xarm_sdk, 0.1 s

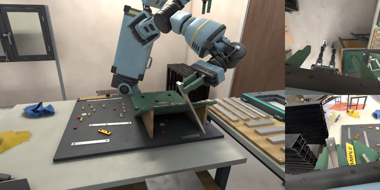R 211 -806 260, -82 -35 -46, -44 89 10, 22. L 483 15 556, 0 0 -100, 0 -100 0, 110. Base. Camera 103 -1333 445, -6 92 -38, 100 6 0
right.set_servo_cartesian([211.3, -805.7, 259.7, 168.3, -62.1, -143.4])
right.set_gripper_position(167)
left.set_servo_cartesian([482.7, 15.5, 556.3, 179.9, -0.1, 0.1])
left.set_gripper_position(850)
base.move(0.0, 0.0, 0.0)

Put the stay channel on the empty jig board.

right.set_servo_cartesian([210.5, -796.7, 258.1, 166.3, -61.7, -147.5])
right.set_gripper_position(0)
left.set_servo_cartesian([483.1, 16.1, 555.8, 179.9, 0.0, 0.1])
